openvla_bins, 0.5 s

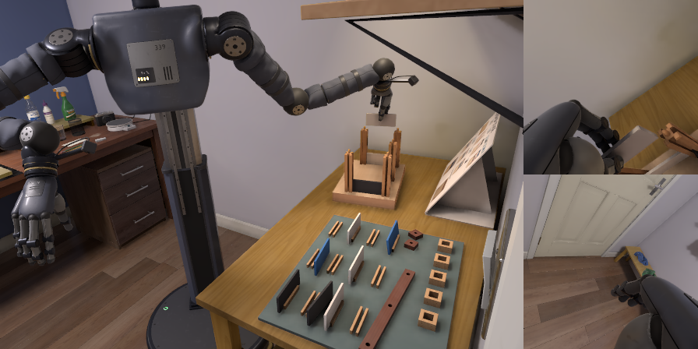R -430 140 770, 9 90 42, 12 41 -90, 96, tips 15 -12 123, 21 106 124, 4 106 125, -13 107 122, -28 104 102. L 458 -222 1396, -4 88 48, -44 42 -80, 2, tips 15 -37 124, 24 -55 126, 6 -55 125, -10 -41 59, -22 -41 54. Base. Camera 664, -9 -90 -42

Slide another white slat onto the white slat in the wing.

128 128 128 128 128 128 255 128 128 128 128 128 128 128 128 128 128 128 128 128 128 128 131 138 133 128 128 128 0 128 128 128 128 128 128 128 128 128 128 128 128 128 128 128 128 128 128
